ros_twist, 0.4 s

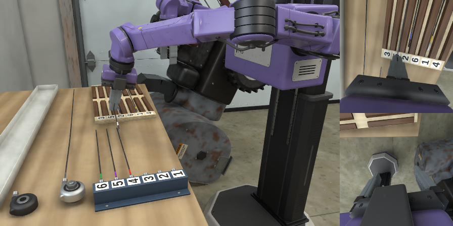R 326 -278 126, 0 0 -100, 0 -100 0, 94. L 608 -12 55, 19 -22 -96, -97 10 -21, 2. Camera 751 815 367, -34 -86 -38, -93 37 0

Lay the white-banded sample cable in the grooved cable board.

right_twist: {linear: {x: 0.000, y: 0.000, z: 0.000}, angular: {x: 0.00, y: 0.00, z: 0.00}}
right_gripper: {position: 0.094}
left_twist: {linear: {x: 0.020, y: -0.239, z: -0.001}, angular: {x: -0.04, y: -0.37, z: 0.00}}
left_gripper: {position: 0.000}
